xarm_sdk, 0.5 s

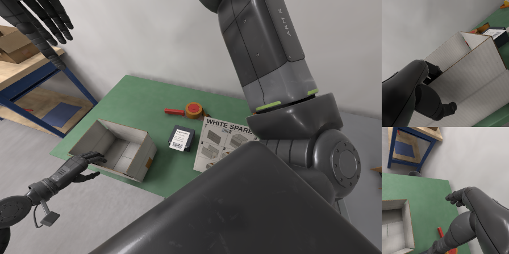R 433 41 543, 0 0 -100, 100 0 0, 96, tips 15 -12 123, 21 106 124, 4 106 125, -13 107 122, -28 104 102. L 376 190 152, 18 -35 -92, -50 77 -39, 39, tips 15 -20 125, 21 -74 125, 4 -74 125, -12 -74 121, -27 -77 109. Base. Head -34 57. Camera 50 -37 676, 45 -30 -84, -55 -83 0
right.set_servo_cartesian([433.5, 40.5, 542.9, -179.9, 0.1, 90.0])
right.set_gripper_position(850)
right.move_thumb(14.9, -12.0, 123.1)
right.move_index(21.1, 105.6, 124.2)
right.move_middle(3.9, 106.2, 125.3)
right.move_ring(-12.5, 106.7, 121.6)
right.move_little(-28.2, 104.4, 102.2)
left.set_servo_cartesian([376.3, 190.0, 152.4, -156.7, -2.0, -148.1])
left.set_gripper_position(349)
left.move_thumb(15.1, -19.8, 124.7)
left.move_index(20.9, -73.8, 125.2)
left.move_middle(4.0, -74.5, 125.1)
left.move_ring(-12.4, -74.2, 121.5)
left.move_little(-27.5, -77.0, 109.4)
base.move(0.0, 0.0, 0.0)
head.move(-33.6, 56.8)

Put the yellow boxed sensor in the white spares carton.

right.set_servo_cartesian([433.6, 40.6, 542.9, -179.9, 0.1, 90.0])
left.set_servo_cartesian([370.9, 197.0, 207.0, -156.7, -2.0, -148.1])
left.set_gripper_position(351)
left.move_thumb(15.2, -19.7, 124.7)
left.move_index(20.8, -73.8, 125.2)
left.move_middle(4.3, -74.7, 125.0)
left.move_ring(-12.3, -73.6, 121.2)
left.move_little(-27.5, -77.2, 109.4)
